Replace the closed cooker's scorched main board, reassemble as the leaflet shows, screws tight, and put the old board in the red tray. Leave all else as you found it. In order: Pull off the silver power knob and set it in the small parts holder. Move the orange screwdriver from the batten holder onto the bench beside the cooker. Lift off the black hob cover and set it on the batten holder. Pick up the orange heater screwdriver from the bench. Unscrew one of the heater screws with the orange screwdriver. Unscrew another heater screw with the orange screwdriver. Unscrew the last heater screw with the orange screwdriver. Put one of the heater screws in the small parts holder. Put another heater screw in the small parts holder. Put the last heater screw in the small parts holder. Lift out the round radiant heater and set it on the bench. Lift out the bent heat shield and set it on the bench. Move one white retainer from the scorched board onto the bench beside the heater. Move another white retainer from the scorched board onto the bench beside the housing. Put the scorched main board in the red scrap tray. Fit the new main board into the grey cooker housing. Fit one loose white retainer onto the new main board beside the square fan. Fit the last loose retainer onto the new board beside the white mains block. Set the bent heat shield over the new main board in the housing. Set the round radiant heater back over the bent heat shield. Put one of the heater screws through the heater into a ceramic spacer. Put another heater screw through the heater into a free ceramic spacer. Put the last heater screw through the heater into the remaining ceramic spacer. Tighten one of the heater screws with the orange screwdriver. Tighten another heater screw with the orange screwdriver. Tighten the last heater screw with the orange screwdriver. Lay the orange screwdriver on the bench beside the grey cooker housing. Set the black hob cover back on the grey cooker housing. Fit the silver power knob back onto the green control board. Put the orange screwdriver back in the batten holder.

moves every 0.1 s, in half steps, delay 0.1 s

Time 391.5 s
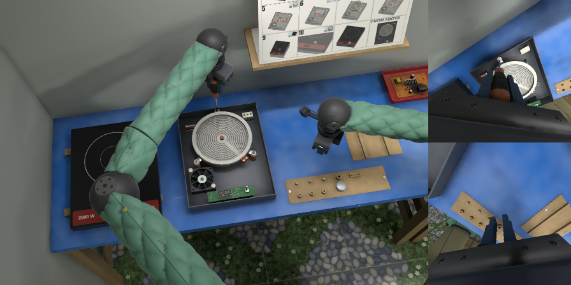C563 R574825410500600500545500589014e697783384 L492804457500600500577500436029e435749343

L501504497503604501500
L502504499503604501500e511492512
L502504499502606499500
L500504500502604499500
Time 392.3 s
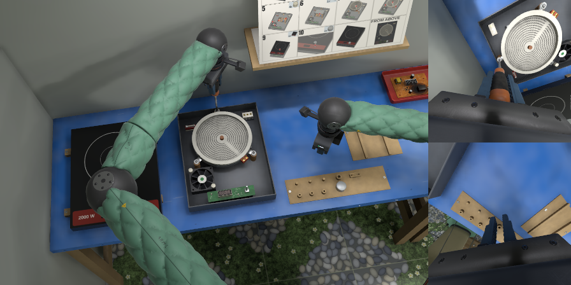C563 R574825410500600500545500589014e697783384 L491805457500600499446499416029e434744343

hold
hold
L501494497
L501488497502498499500
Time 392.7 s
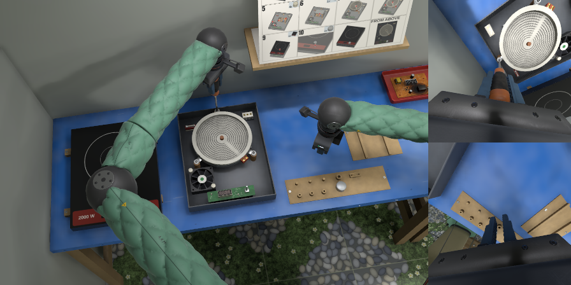C563 R574825410500600500545500589014e697783385 L491805457500600499442499418029e434743344

L501486497502484499500
L503490496503464501500
L500494496500434500500
L500496496500410500500e518516513
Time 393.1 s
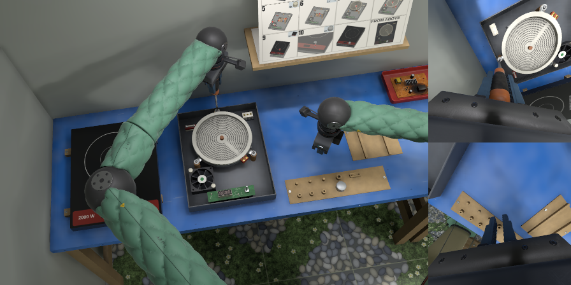C563 R574825410500600500545500589014e697783385 L492803457500600500459500409029e434743343

L499498498500402500500
L500496500500400500500e517514512
L501498497500396500500
L501496497500398500500e513512509
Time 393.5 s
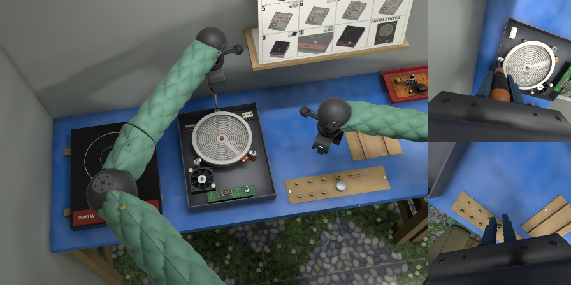C563 R574825410500600500545500589014e697783384 L491803457500600500529500404029e434746343

L501498497500398500500
L501494497500398500500
L501496497500398500500
L501496497500398500500e517514512
